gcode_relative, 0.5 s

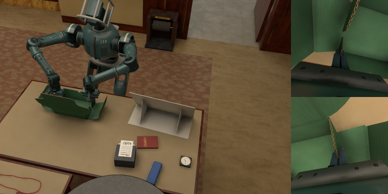R 529 -155 41, 21 1 -98, 4 -100 0, 2. L 451 83 62, -14 -1 -99, 5 -100 0, 2. Base. Camera 1647 741 1470, -68 -16 -72, -25 97 2

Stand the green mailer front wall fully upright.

T1 G91 G1 X-5.6 Y9.6 Z-10.8 A-0.8 B-9.7 C-8.5 S0.3
T2 G91 G1 X7.1 Y0.7 Z-4.7 A-0.1 B7.4 C-0.2 S0.4
